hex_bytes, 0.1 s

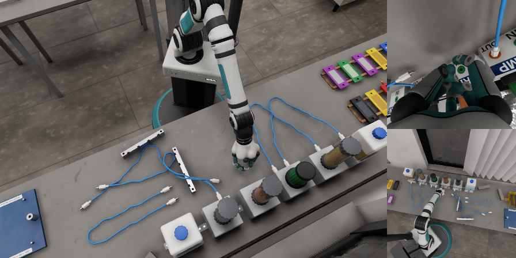R 223 1037 326, 21 88 -43, 43 -47 -77, 23, tips 0 25 106, 15 -5 146, -15 -19 79, 4 -8 125, -15 -5 146. Base. Camera 1097, 0 90 43, 100 0 0

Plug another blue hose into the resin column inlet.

7F17E17BF84380D738CFB800800800800800800800800800800800800800800800800800800
